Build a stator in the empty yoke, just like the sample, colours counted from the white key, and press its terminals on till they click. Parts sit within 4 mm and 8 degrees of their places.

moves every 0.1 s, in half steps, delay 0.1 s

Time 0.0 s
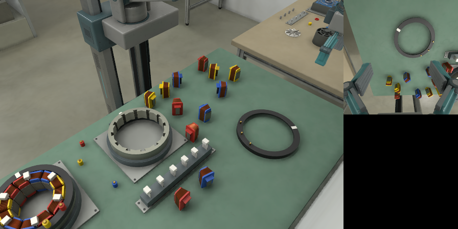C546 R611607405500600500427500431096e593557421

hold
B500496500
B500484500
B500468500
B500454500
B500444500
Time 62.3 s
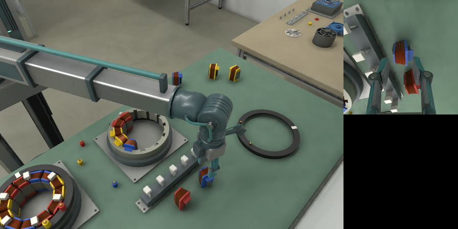C546 R525666353500600500547500412041e502610363

R498534501
R500534500
R500524500
R500514500
hold
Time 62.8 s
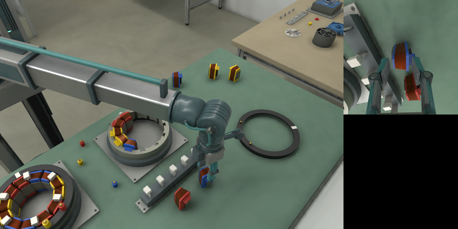C546 R525671353500600500547500412041e502615363

hold
hold
R500500500500500500460
hold
hold
hold
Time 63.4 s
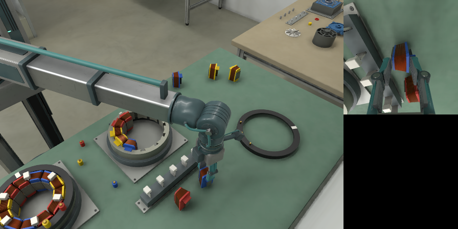C546 R525672353500600500547500412029e502615363

hold
hold
R500490500
R500470500
R496436502
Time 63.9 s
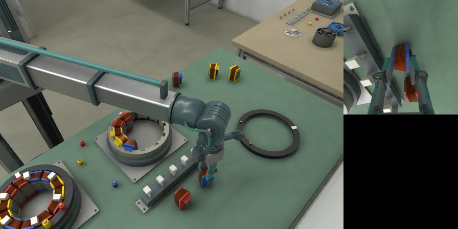C546 R525672353500600500547500412029e502615363

R489400505
R471378515500504500500
R447374527500508500500
R420392541500512500500
R394422552500514500500
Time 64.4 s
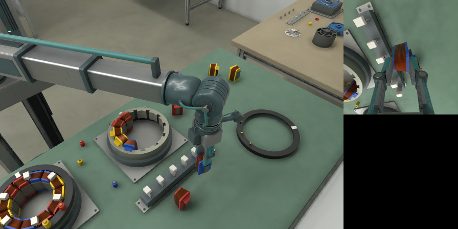C546 R520652356500600500545500411029e498600364

R378452560500516500500
R369476564500518500500
R365488566500520500500
R365494566500520500500
R367500565501518502500
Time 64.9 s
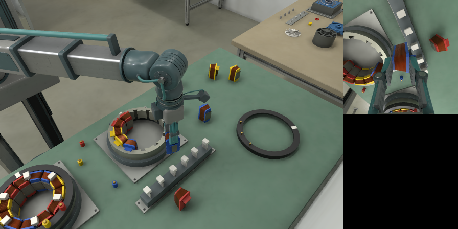C546 R496644368501600500534500406029e475591376

R373508563501518502500
R395522554501514502500
R430534535
R464534518
R488524506500502500500
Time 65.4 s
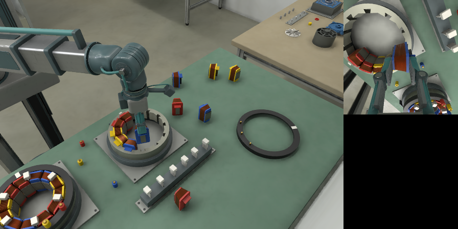C546 R474649378500600500524500403029e451596387

hold
hold
hold
hold
R498512501
R498524501
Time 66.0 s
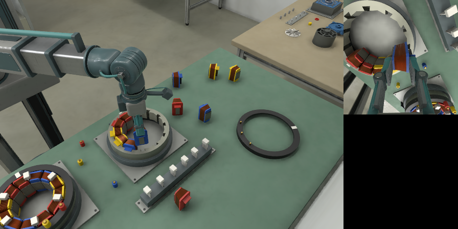C546 R474651379500600500524500403029e451597387

R499534498
R499534498
R501530497
R501526497
R499524498
